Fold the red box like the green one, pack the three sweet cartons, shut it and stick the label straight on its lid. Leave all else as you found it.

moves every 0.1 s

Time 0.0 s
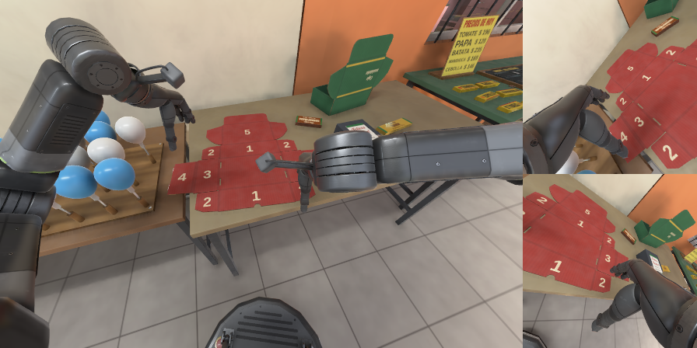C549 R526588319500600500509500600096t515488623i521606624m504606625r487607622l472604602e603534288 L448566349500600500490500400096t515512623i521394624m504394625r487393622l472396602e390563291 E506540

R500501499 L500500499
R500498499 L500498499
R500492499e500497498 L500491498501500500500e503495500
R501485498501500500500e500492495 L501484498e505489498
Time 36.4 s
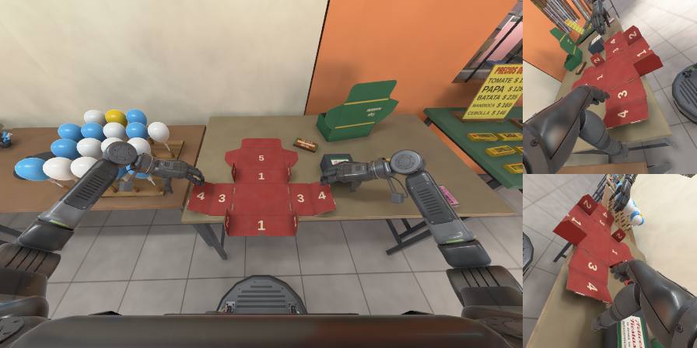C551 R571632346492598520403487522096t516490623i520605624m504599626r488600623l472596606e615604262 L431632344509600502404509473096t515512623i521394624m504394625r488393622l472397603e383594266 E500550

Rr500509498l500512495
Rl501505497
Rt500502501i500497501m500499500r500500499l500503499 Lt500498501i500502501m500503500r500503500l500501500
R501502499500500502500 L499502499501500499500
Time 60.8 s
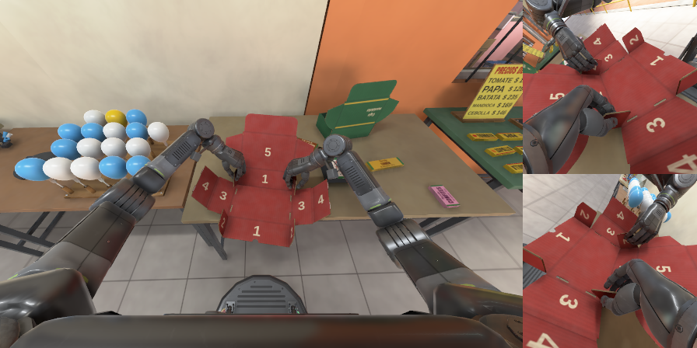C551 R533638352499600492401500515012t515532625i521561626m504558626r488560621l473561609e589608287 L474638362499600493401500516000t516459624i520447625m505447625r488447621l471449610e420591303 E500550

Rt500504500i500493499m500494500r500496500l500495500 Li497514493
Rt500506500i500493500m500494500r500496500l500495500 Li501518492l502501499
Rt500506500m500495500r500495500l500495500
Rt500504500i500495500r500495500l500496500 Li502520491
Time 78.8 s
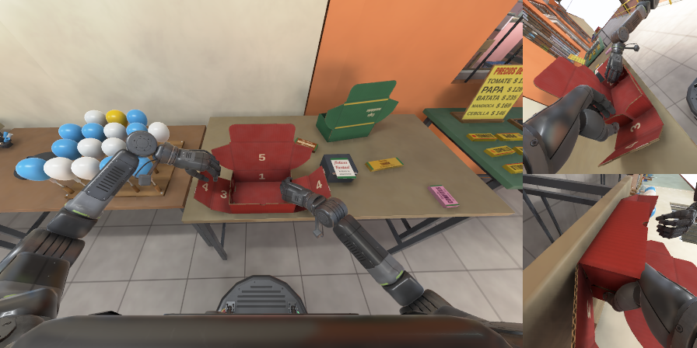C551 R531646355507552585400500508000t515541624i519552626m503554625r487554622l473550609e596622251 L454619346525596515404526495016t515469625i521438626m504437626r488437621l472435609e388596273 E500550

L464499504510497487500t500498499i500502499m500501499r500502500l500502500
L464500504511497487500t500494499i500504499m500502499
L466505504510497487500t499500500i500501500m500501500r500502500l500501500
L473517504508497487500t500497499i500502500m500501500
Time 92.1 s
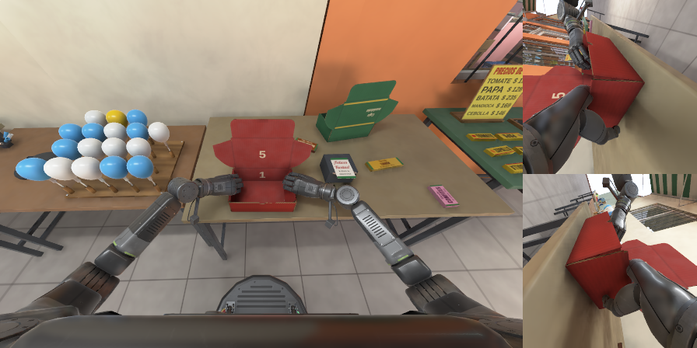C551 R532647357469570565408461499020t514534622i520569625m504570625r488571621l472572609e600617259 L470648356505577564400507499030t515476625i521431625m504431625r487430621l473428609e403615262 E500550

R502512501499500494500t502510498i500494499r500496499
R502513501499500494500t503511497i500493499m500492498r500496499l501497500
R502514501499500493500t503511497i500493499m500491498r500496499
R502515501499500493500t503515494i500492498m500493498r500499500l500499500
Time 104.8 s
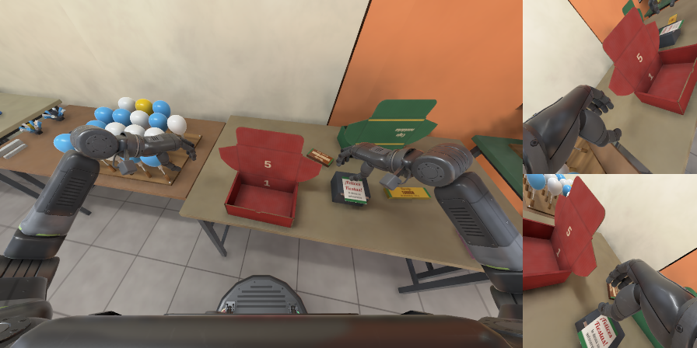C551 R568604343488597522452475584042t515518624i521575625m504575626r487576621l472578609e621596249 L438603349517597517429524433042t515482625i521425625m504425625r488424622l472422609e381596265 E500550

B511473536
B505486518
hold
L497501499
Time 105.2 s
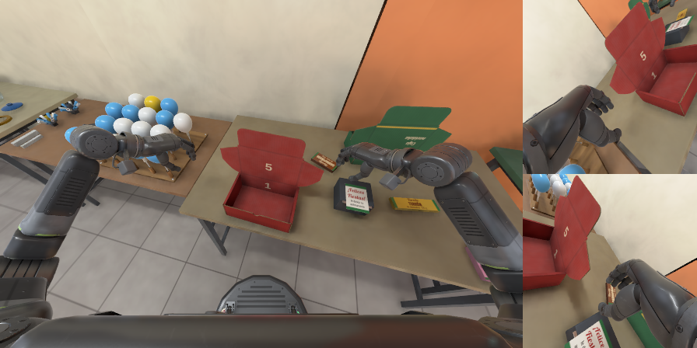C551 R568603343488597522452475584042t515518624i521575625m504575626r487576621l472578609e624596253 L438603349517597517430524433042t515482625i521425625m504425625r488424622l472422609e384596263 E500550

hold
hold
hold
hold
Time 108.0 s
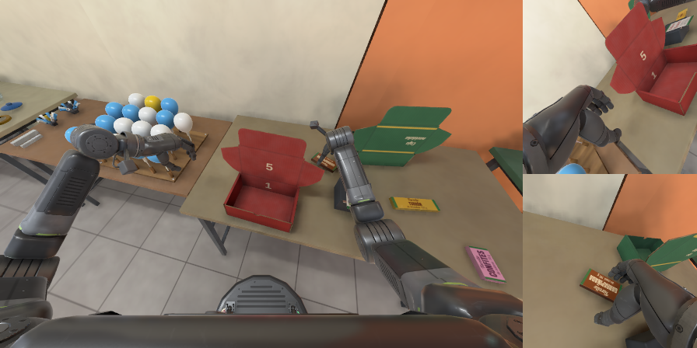C551 R571635389486598513569500573080t515499624i521594625m504594626r487594621l472595607e576611290 L438603349517597517430524433042t515482625i521425625m504425625r488424622l472422609e384596263 E500550

hold
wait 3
R501501499
hold
hold
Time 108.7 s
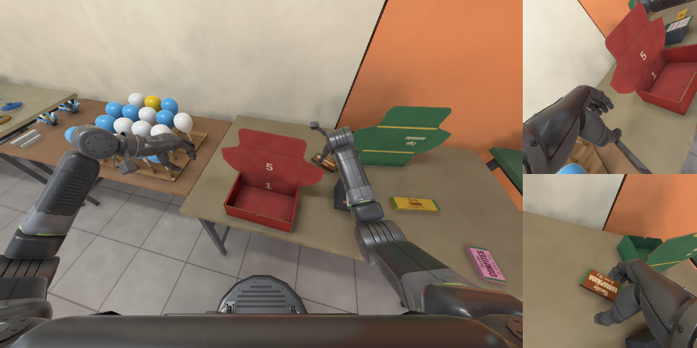C551 R571636389486598514569500573080t515499624i521594625m504594626r487594621l472595607e576611289 L438603349517597517430524433042t515482625i521425625m504425625r488424622l472422609e384596263 E500550

hold
R507512512
R514523523t500502500i500499500m500499500r500499500l500499500
R514528524t500504500i500498500
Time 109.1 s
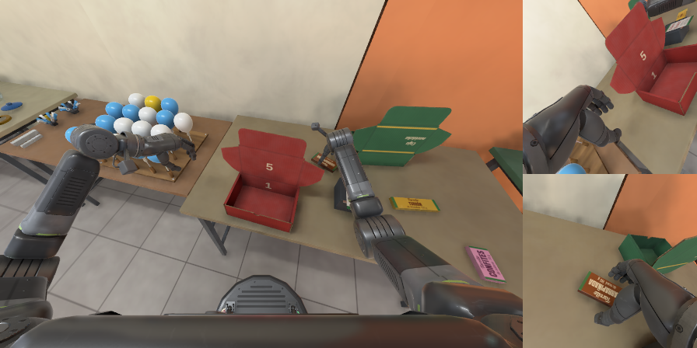C551 R574642395486598513569500573079t515500625i521593625m504594626r487594621l472594607e576609292 L438603349517597517430524433042t515482625i521425625m504425625r488424622l472422609e384596263 E500550

R511527519t500501500m500498500r500497500l500499500
R506525510t500501500m500500499r500497500l500498501
R502522503t500505500i500497500m500498499
R500514500t501500500i500499500m500500499
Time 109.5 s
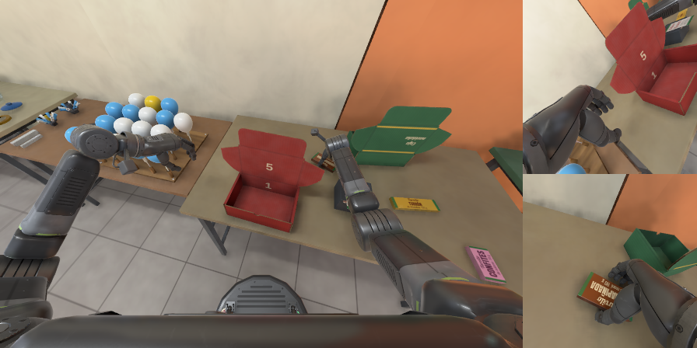C551 R576652399486598513569500573073t515504625i521591625m504592625r487591621l472593608e574607295 L438603349517597517430524433042t515482625i521425625m504425625r488424622l472422609e384596263 E500550

Rt500504500i500497500m500498500
Rt500499500i500499500m500498501
Rt500501500i500498500m500497501r500497500l500494501
Rt500504500i500495500m500495500r500494500l500492501
Rt500504500m500495500l500493501
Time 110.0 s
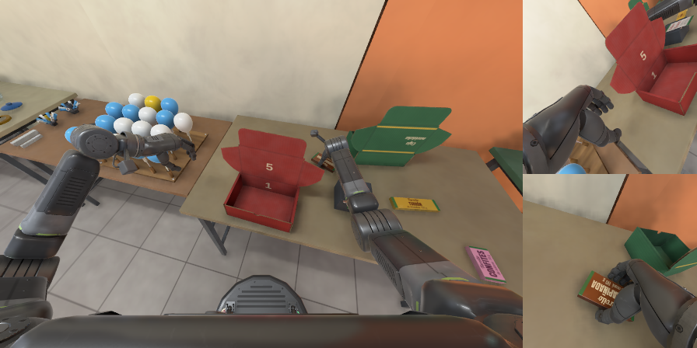C551 R576652399486598513569500573068t515505625i521588625m504589625r487588621l472586609e574607295 L438603349517597517430524433042t515482625i521425625m504425625r488424622l472422609e384596263 E500550

Rt500504500i500495500m500495500r500495500l500495500
Rt500504500i500495500m500495500r500495500l500495500
Ri500495500m500495500r500495500l500496500
Rt500504500i500495500m500495500r500495500l500495500
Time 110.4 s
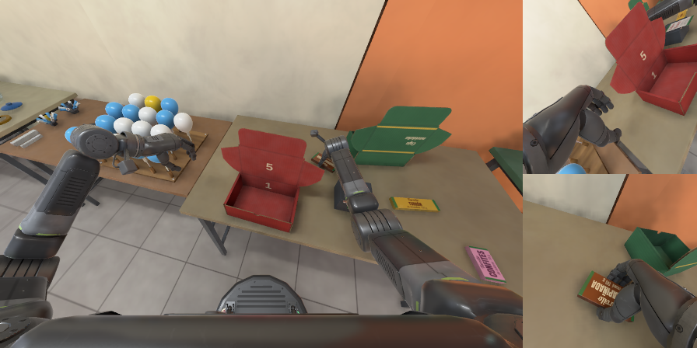C551 R576652399486598514569500573057t515510625i521581625m504582625r487582621l472580609e574607295 L438603349517597517430524433042t515482625i521425625m504425625r488424622l472422609e384596263 E500550

Rt500499500i500499500m500495500r500495500l500495500
Ri500501500m500495500r500495500l501500500
Ri500501500m500495500r500495500l500502500
Rt500505500i500498500m500501500r501500500l501500500
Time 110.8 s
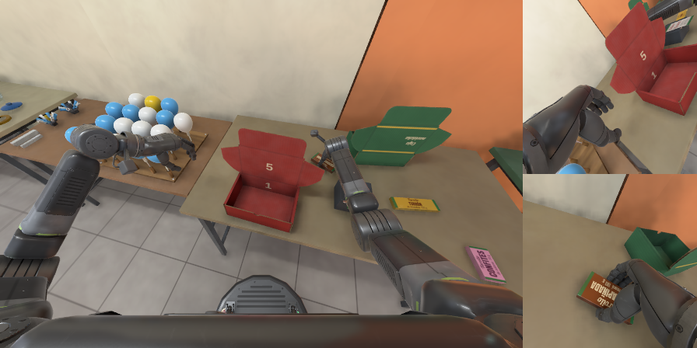C551 R576652399486598514569500573057t516507625i521581625m504577626r487577621l473578609e574607295 L438603349517597517430524433042t515482625i521425625m504425625r488424622l472422609e384596263 E500550

Rt500511500i500495500m500501500l500501500
Rt500512499i500495499r501500500
Ri500495499m500497499r500499500l499500500
Rm500496499l500501500
Ri500494500
Rl501500500
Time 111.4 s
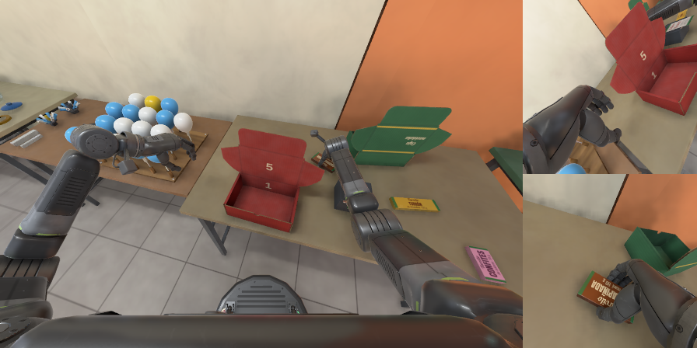C551 R576652399486598513569500573054t516510624i521579625m504579625r488578622l473580609e574607295 L438603349517597517430524433042t515482625i521425625m504425625r488424622l472422609e384596263 E500550

Rl500501500
hold
R498489496
R495470489e508503494
R491456482e510504492
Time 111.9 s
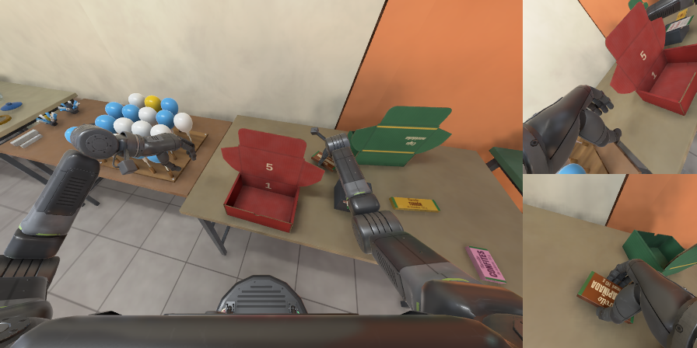C551 R575646397486598514569500573054t516510624i521579626m504579625r488578622l473580609e575608294 L438603349517597517430524433042t515482625i521425625m504425625r488424622l472422609e384596263 E500550

R488453477e508505492
R491457473498499500500
R499463470497497500500
R505474463496495501500
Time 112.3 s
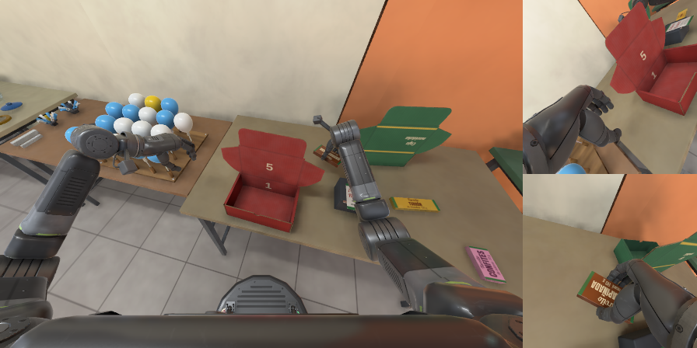C551 R572627386486598512568500574054t516510624i521579626m504579625r488578622l472580609e579610290 L438604349517597517430524433042t515482625i521425625m504425625r488424622l472422609e384596263 E500550

R507489454495494501500
R508499447494493501500
R508502444493492501500
R508501445493492501500
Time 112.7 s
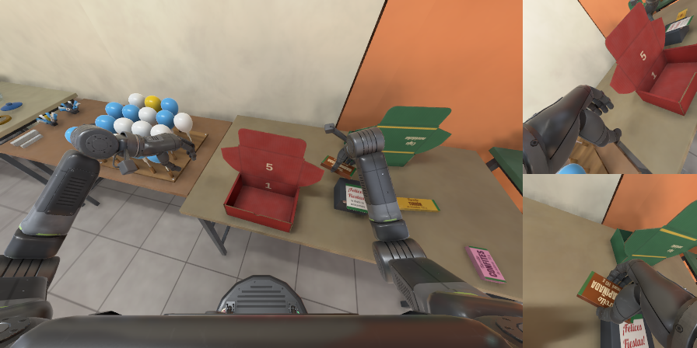C551 R575624365484599503560507580054t516510624i521579626m504579625r488578622l472580609e587616278 L438603349517597517430524433042t515482625i521425625m504425625r488424622l472422609e384596263 E500550

R508501445494492501500
R508502445494493501500e521506464
R507502445493493501500
R500502447494492501500
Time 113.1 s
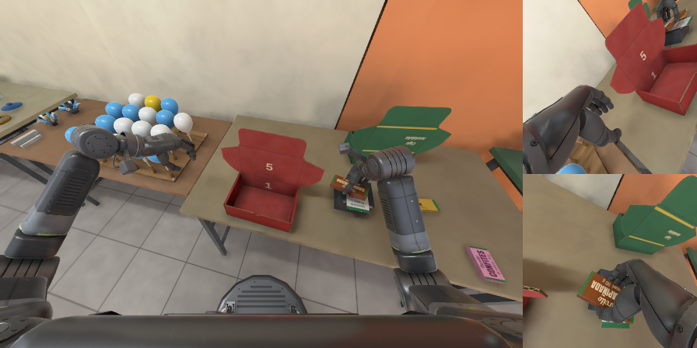C551 R578624341483598494551514585054t516510624i521579626m504579625r488578622l472580609e595619262 L438603349517597517430524433042t515482625i521425625m504425625r488424622l472422609e384596264 E500550

R487502451495491501500
R471502463497491501500
R456502482500493501500
R448502498503495501500
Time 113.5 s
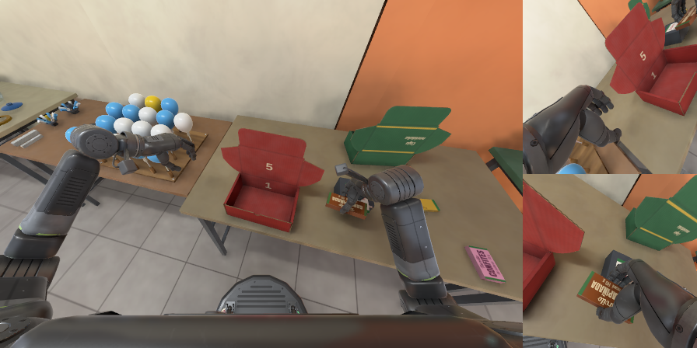C551 R567625326483598489540517590054t516510624i521579626m504579625r488578622l472580609e594622254 L438603350517597517430524433042t515482625i521425625m504425625r488424622l472422609e384596264 E500550

R446501507504496501500
R446501511504497501500
R446502512504497501500
R447502512505497501500
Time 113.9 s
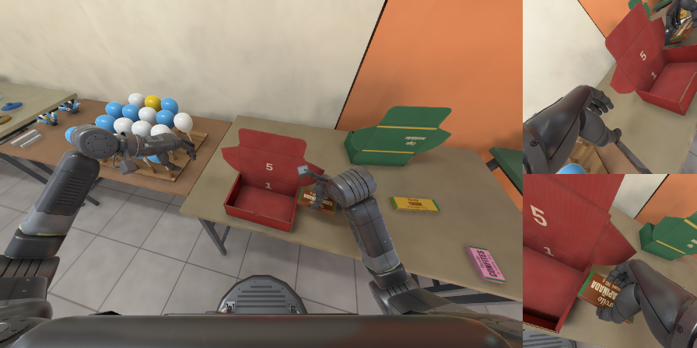C551 R543625329483598494536512593054t516510624i521579626m504579625r488578622l472580609e581625262 L438603349517597517430524433042t515482625i521425625m504425625r488424622l472422609e384596264 E500550

R447501512505497501500
R447501512505497501500e476497522
R447501512505497500500e488490529
R448501512505497500500e486489530
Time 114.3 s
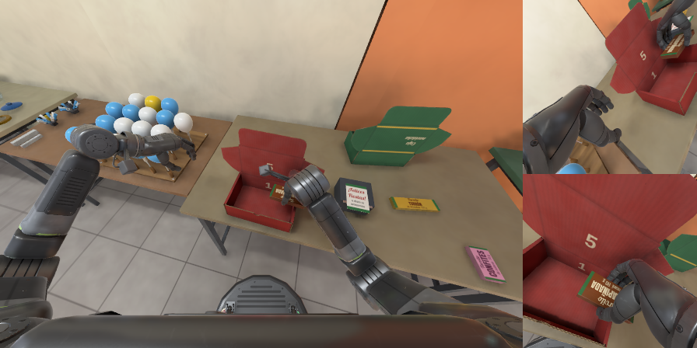C551 R520625335483599501531505595054t516510624i521579626m504579625r488578622l472580609e571624272 L438603349517597517430524433042t515482625i521425625m504425625r488424622l472422609e384596264 E500550

R448501512505497501500e475492522
R459501509504497502500e475496513
R480501504502499501500
hold
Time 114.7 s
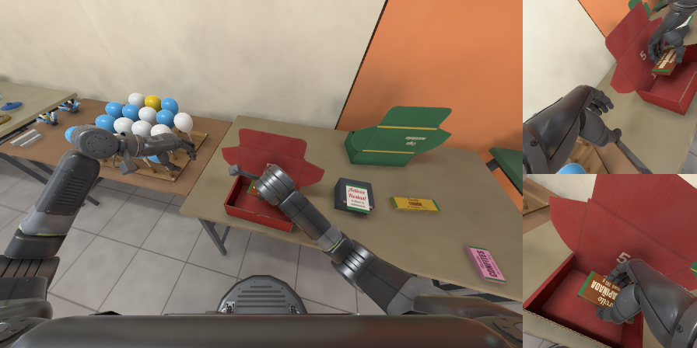C551 R503625338482598505528500596054t516510624i521579626m504579625r488578622l472580609e563622278 L438603349517597517430524433042t515482625i521425625m504425625r488424622l472422609e384596263 E500550

hold
hold
hold
R501522500
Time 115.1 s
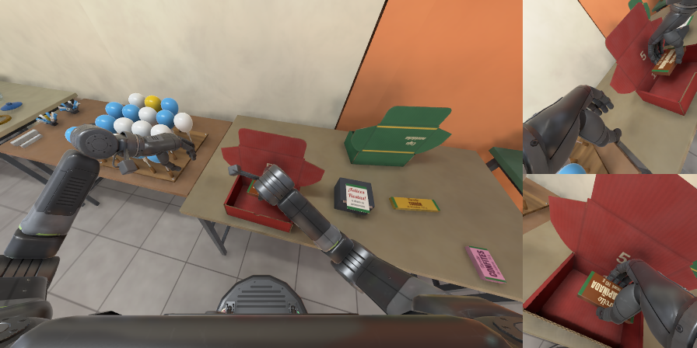C551 R503625339482598506528500596054t516510624i521579626m504579625r488578622l472580609e562622278 L438603349517597517430524433042t515482625i521425625m504425625r488424622l472422609e384596263 E500550

R502544499500501500500
R502553499
R501549499e510507481
R501537500e508504488
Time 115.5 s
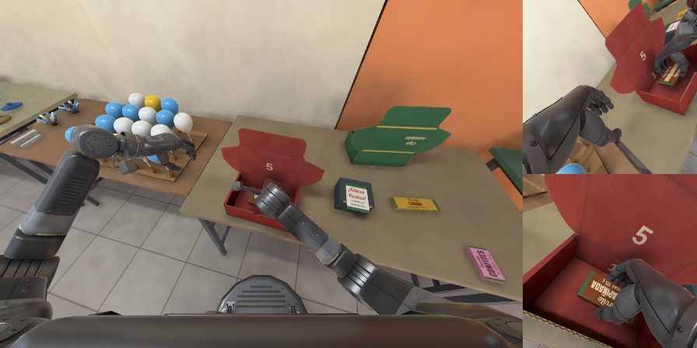C551 R504645339482598506529500596054t516510624i521579626m504579625r488578622l472580609e567626269 L438603349517597517430524433042t515482625i521425625m504425625r488424622l472422609e384596264 E500550

R501523500t500507500i500496500m501498500r499499500e504502493
R500510500t500502500i500499500m500499500r500499500e502501497
R500504499t500499500i500501500m500501500r500501500
Rt500499500r501502500l500502500
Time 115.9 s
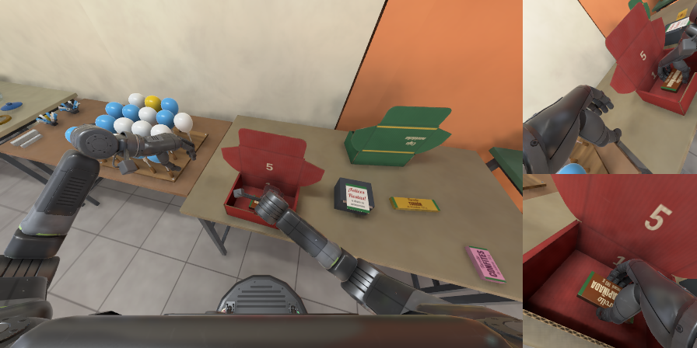C551 R504651338482598506529500596056t516509624i521579626m504579626r488578622l472580609e568626268 L438603349517597517430524433042t515482625i521425625m504425625r488424622l472422609e384596264 E500550

Rt500498500i500502500m500502500r500503500l500503500
Rt500498500i500503500m500503500r500503500l500503500
Rt500495500i500507500m500507500r500507500l500507500
Rt500493500i500510500m500510500r500511500l501507499
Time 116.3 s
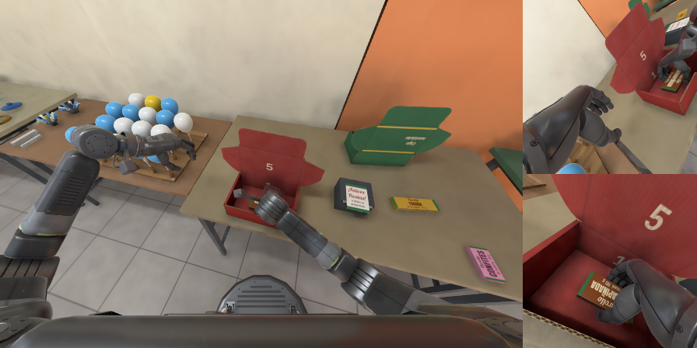C551 R504651338482598506529500596065t516505624i521585626m504585626r488585622l472588609e568626267 L438603349517597517430524433042t515482625i521425625m504425625r488424622l472422609e384596264 E500550

Rt500496500
Rl500504499
hold
Rm500501500
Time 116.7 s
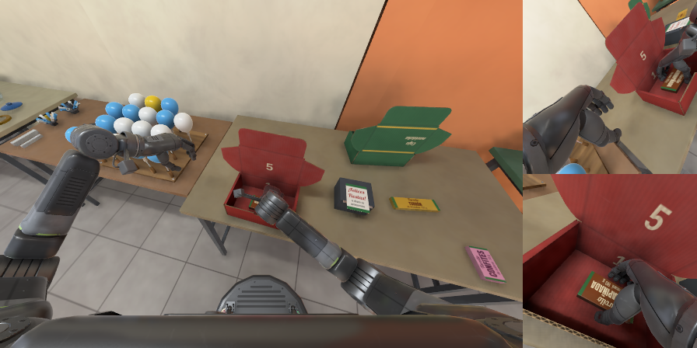C551 R504651338482598506529500596074t516502624i521591626m504591625r488592622l473591609e568626268 L438603349517597517430524433042t515482625i521425625m504425625r488424622l472422609e384596264 E500550

R501501500
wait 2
R501479500 L502501502500501500500
R501456500 L503501503
R500447500
